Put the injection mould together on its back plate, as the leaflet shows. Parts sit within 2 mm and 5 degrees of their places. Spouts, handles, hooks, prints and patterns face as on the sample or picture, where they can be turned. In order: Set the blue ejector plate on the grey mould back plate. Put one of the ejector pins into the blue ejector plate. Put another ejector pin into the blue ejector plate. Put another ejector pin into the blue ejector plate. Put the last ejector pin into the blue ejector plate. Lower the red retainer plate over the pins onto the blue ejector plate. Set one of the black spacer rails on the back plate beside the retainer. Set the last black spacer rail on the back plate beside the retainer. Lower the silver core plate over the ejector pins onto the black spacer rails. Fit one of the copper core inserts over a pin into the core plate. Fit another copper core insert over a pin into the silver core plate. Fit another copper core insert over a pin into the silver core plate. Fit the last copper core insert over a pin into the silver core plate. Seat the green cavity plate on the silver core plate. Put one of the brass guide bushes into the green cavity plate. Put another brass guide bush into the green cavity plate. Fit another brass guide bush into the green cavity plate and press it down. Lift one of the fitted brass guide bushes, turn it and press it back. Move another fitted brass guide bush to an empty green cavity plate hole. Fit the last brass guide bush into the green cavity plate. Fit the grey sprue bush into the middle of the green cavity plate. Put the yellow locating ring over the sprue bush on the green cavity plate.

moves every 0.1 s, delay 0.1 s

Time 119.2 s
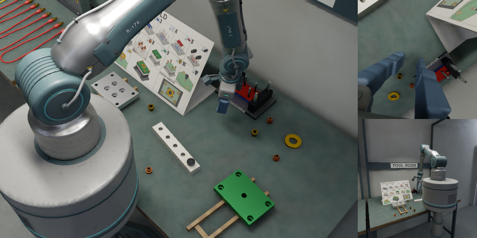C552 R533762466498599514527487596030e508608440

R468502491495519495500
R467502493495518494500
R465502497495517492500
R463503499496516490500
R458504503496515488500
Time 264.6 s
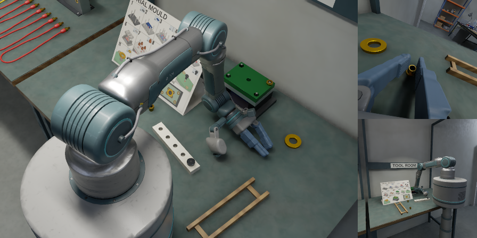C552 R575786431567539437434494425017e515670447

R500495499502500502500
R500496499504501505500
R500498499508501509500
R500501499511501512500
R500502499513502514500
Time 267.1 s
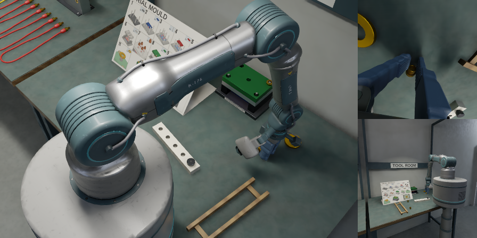C552 R573791432492600499431493428017e546639414

R499499500
hold
hold
R499499500500500500516
hold
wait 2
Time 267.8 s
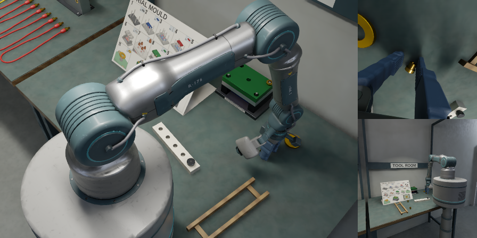C552 R573791432491600499431493428033e546639414

hold
R498498499
R497498499
R497498498
R497498498
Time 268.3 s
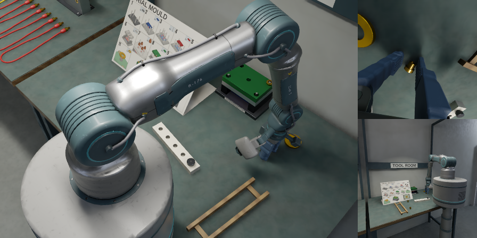C552 R573791432491600499431493428033e546639414

R497497498
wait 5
R498499500
hold
hold
hold
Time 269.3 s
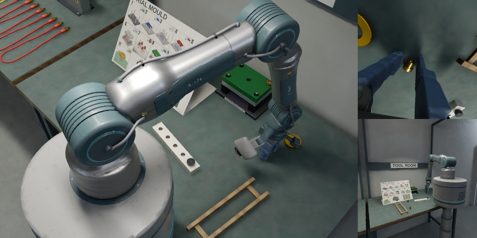C552 R572791432491600499431493428033e546638414

R497498502499502500500
R496498503498504500500
R495498506497507499500
R494498507496508499495
R494499508495509499500
R495499507495509499500
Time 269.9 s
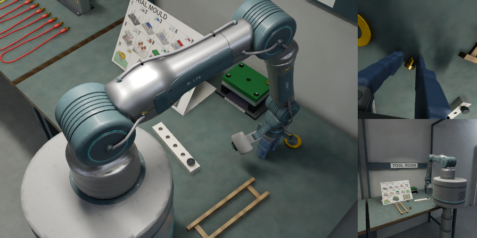C552 R570790435492600494423490436028e544638418

R495500507496508498500
R496500506497507498500
R496500505497505499500
R498500503498504500500
hold
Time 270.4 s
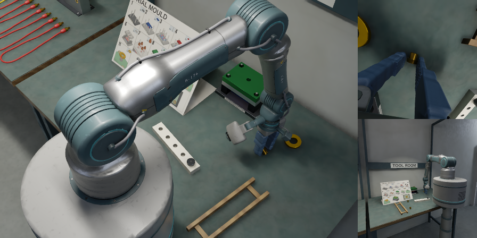C552 R569791437493599489417488446028e541640422

R499499500
hold
R499498500500500500491
hold
R499499500
hold
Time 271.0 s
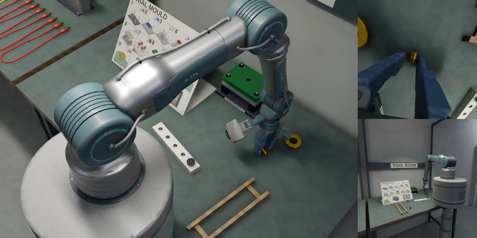C552 R569791438493599489416488447023e541640422

hold
hold
R499499500500500500494
hold
hold
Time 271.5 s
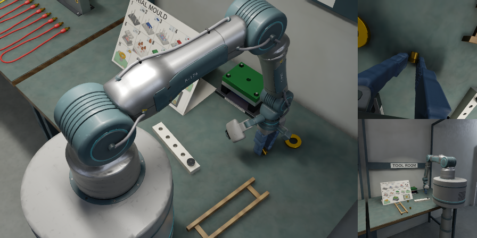C552 R569791438492599489416488447022e541640422

R499497499
R498495500501500500500
R498493501503501501500
R498492502505502502500
R497493504509504505500
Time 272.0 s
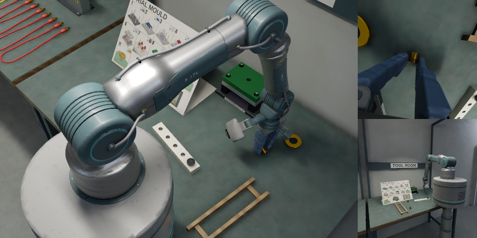C552 R569789438491599492416489447022e542638421

R495495506513506507500
R495497508516507508500
R496497508517507507500
R496497508518507507500
R496497508518507507500
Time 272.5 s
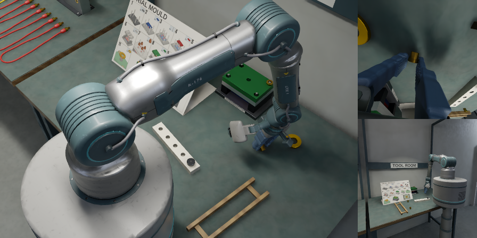C552 R567788442479595522411491455022e547638412

R496497508518507506500
R496496508518507506500
R496495508518506505500
R497495508518506505500
R497496508518506505500
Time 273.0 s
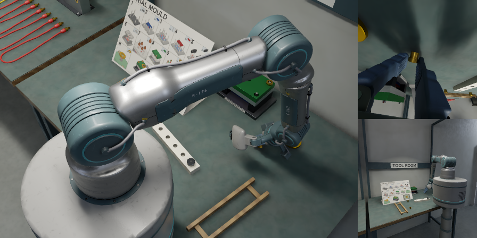C552 R565787446474583549408493462022e553643402

R497496509518506505500
R497496508518506505500
R497495507518507504500
R497495506517506503500
R497495506516505502500
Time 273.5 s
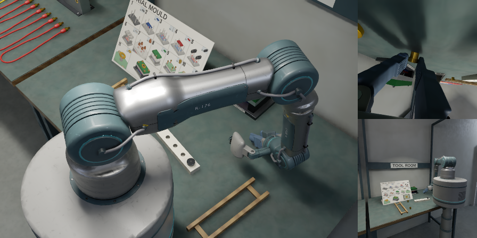C552 R564785450475560576404497471022e557653394

R498496505512503502500
R498497503507502501500
R498498501503501501500
R498499500501501500500
hold
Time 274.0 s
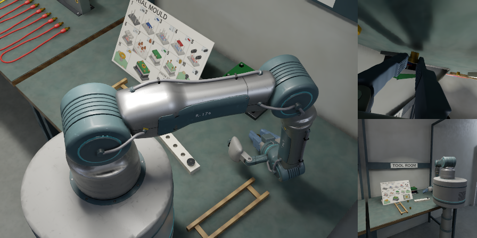C552 R564784451477553582403497474022e557658392

R499498500
hold
R498499500500499500500
R498500500
R498502500501498500500
R498503499502496501500
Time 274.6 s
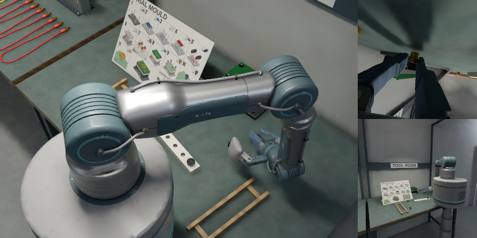C552 R564785451476552582404497473022e557659392

R498503499
R499501499501498500500
R499500500500499500511
R499499500500499500500
hold
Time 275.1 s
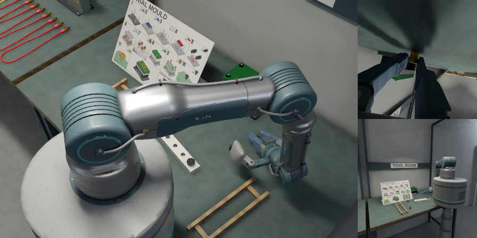C552 R564786451472551581405497469033e557662391

hold
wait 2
R498497500
R497495500
R497495500497500498500
R497496499492501497500
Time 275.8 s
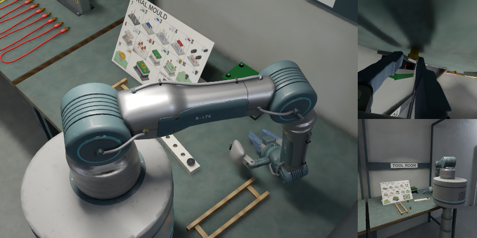C552 R564785451472552581405497469033e557660392

R498498499487502496500
R499500499483503495500
R500502499482502494500
R500502498481502494500
R500501497481503495500
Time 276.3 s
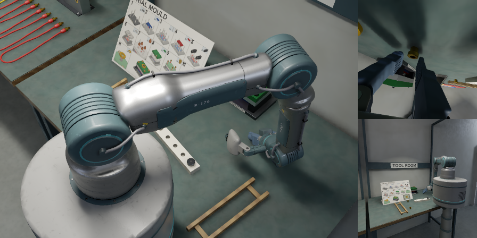C552 R564786450480574565404498473033e554646400

R499500497481503495500
R499501498481503495500
R499501498480502495500
R499501497480503495500
R498500497481503495500
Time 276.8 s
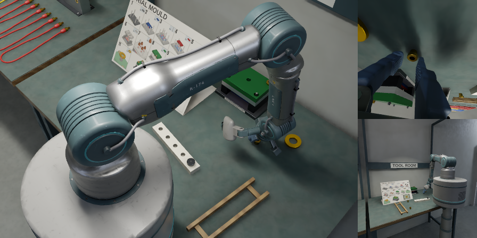C552 R564787449490592537402498479033e547636412

R498499497483502496500
R498499497484502497500
R499500497486502497500
R499500497487502497500
R499499497488502497500
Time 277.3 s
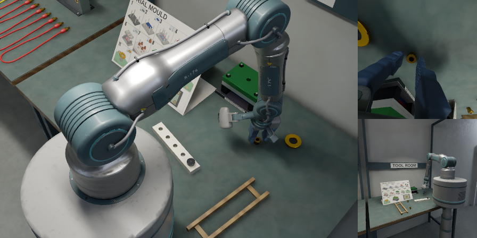C552 R564787448497599513402499483033e540633421

R499499497489502497500
R499499497491502498500
R499499497494501499500
hold
hold
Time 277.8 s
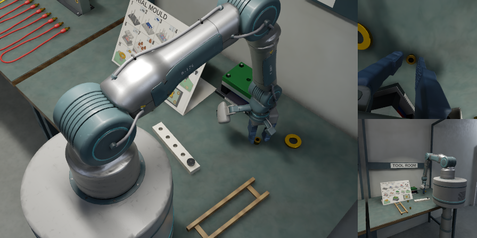C552 R565787447500600500401500485033e537634426

hold
R500502499500501500500
R501505498
R502507498
R502506498
R501503499
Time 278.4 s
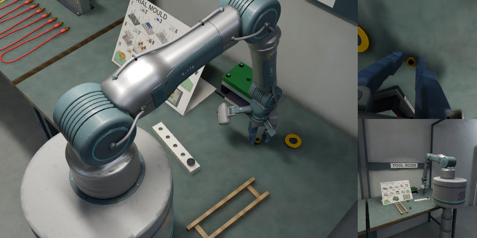C552 R565790447500600500401500486033e538636425

R500501499
hold
R499499499500500499485
hold
R499498500
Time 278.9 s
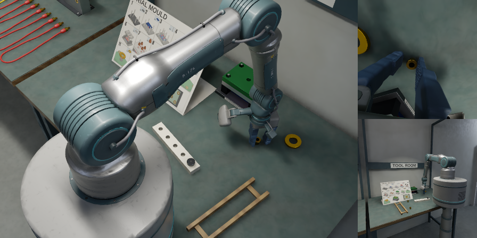C552 R566791446501600500401501486033e538637425

hold
hold
hold
R499499500500500500493
R499499500500500500504
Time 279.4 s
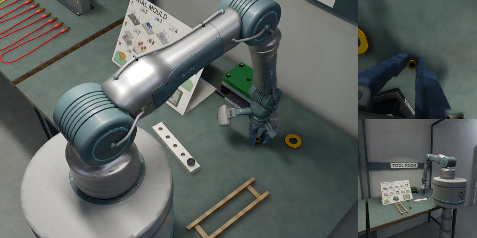C552 R566790446501600500401501486022e538637425

hold
hold
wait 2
R499491499
R499482499
R500467500
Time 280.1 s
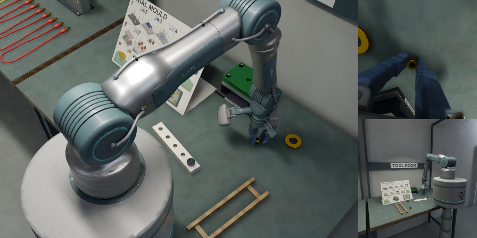C552 R566786446501600500401501486022e538634425

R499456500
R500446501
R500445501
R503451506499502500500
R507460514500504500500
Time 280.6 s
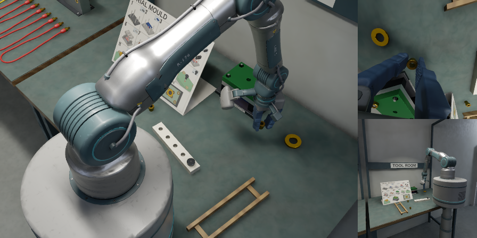C552 R566764447501600500401501486022e532614421

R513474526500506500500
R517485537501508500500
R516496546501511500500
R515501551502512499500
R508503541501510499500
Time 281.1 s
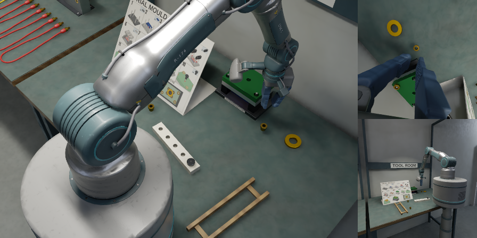C552 R574757467501600500400501502017e529617427

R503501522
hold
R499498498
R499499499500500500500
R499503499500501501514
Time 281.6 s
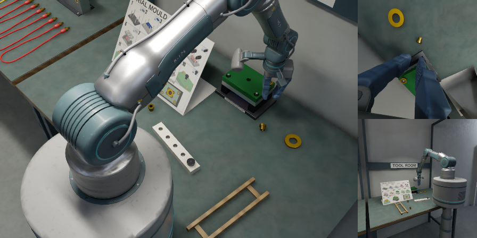C552 R575758472502600501400502507017e529620429

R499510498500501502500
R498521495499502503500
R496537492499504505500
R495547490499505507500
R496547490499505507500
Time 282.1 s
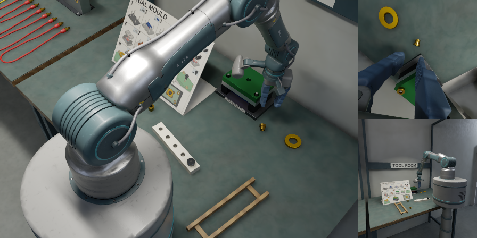C552 R574774469493600499401493513031e533633430

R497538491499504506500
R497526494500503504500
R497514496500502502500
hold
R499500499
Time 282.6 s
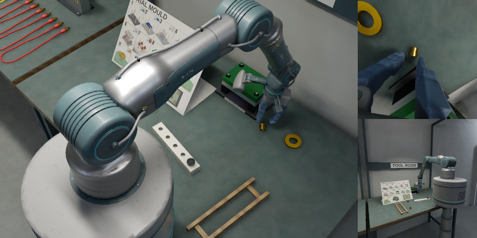C552 R573784467487599498402488517031e536645430

hold
hold
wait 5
R499500499502499500500
R499501498503498500500
R498504497505498499500
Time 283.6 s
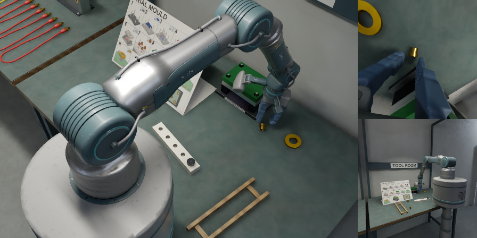C552 R573785467488599500402488515031e536645429

R497506497505497499500
R497508498
R498509499502499500500
R499509500
R500508499
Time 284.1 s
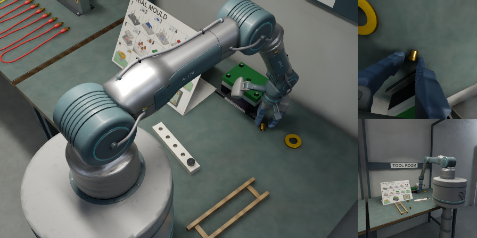C552 R573790467488599505402488512031e538647428

R499506499
R499503500
hold
hold
hold
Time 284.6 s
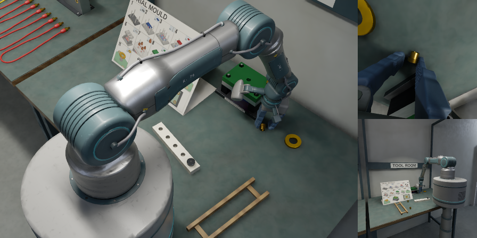C552 R573791467488599505402488512031e538649428

R499499499500500500487
hold
hold
hold
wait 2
R499498499500500500492
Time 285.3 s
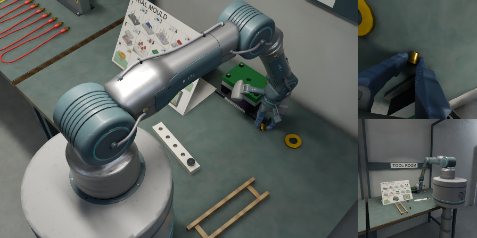C552 R573792467488599505402487512023e538649428

hold
hold
R499497500
R499495500
R499491500501499499500
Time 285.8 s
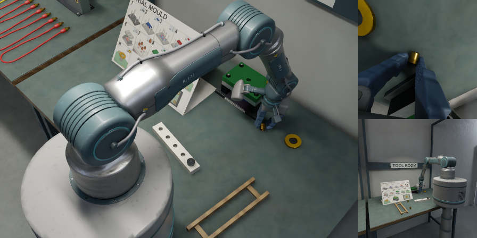C552 R573791467488599505402487512022e538649428

R499488500502499499500
R499485501506498499500
R499485502511497499500
R499483503516496498500
R500483502518495497500
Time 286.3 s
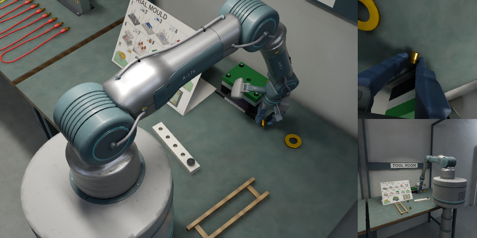C552 R573784468490598518401488506022e539640425

R500482502519495497500
R500483503520495498500
R499482504520494499500
R499482503520494499500
R499481503520494499500
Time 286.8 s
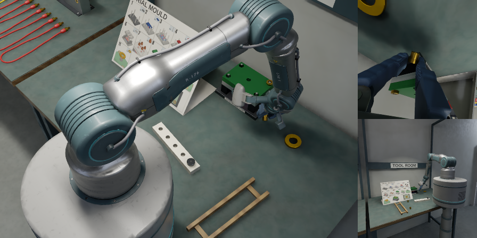C552 R573776469489587548401491494022e544634416

R499482503520494499500
R499481503520494500500
R498481503520494501500
R497481502520493502500
R497481502520493502500
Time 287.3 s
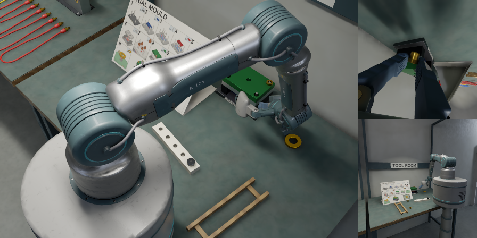C552 R572767471482566573402495481022e550637407

R497481502520493502500
R497482502519494503500
R496483504518494503500
R494485506516494503500
R492488510514495503500
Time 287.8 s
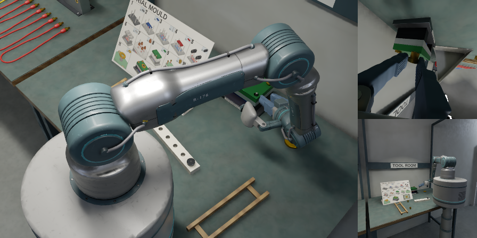C552 R571759473469537588405498468022e554647401

R491491514512495503500
R489495519511496503500
R488497521509497503500
R488498520508498502500
R489498518506498501500
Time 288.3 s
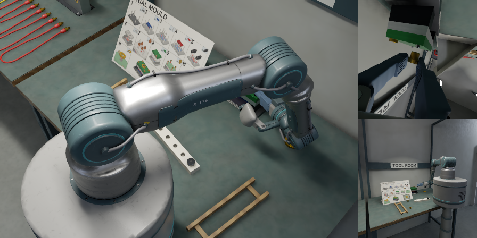C552 R566757482462521590408500462022e552657406

R491499512504498501500
R495498508503499501500
R497498503
hold
hold
